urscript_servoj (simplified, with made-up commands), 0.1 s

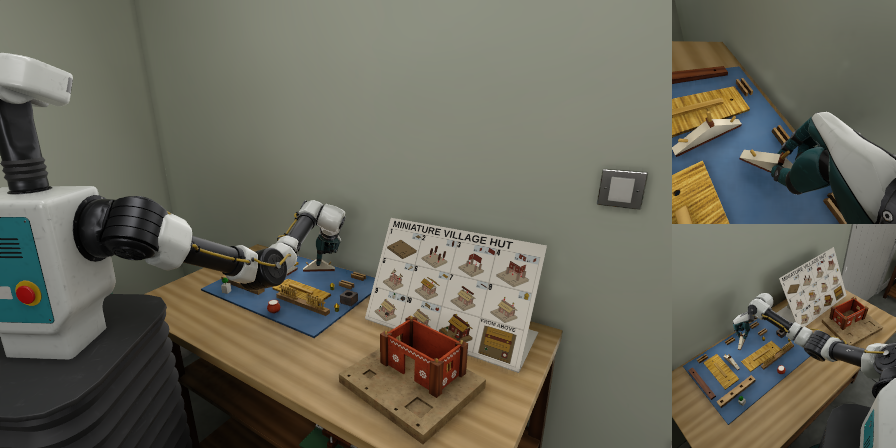R joints 46 30 60 44 -73 -10, 626 -428 72, 0 26 -97, 100 1 0, 2, tips 15 34 125, 16 58 126, 7 44 66, -10 41 59, -21 40 53. Torso joints 323. Base. Camera -673 -652 665, 94 12 -33, 11 -99 -5
servoj([0.8066, 0.5188, 1.0555, 0.7638, -1.2794, -0.1818])
rq_move(249)
set_thumb([0.015, 0.034, 0.125])
set_index([0.016, 0.058, 0.126])
set_middle([0.007, 0.044, 0.066])
set_ring([-0.010, 0.041, 0.059])
set_little([-0.021, 0.040, 0.053])
set_torso([0.323])
set_base([0.000, 0.000, 0.0000])

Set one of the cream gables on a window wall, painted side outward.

servoj([0.8004, 0.5749, 1.1258, 0.8077, -1.3430, -0.1513])
rq_move(255)
set_thumb([0.016, 0.043, 0.123])
set_index([0.017, 0.050, 0.123])
set_middle([0.007, 0.044, 0.064])
set_ring([-0.010, 0.041, 0.058])
set_little([-0.021, 0.041, 0.052])
set_base([0.000, 0.000, 0.0003])
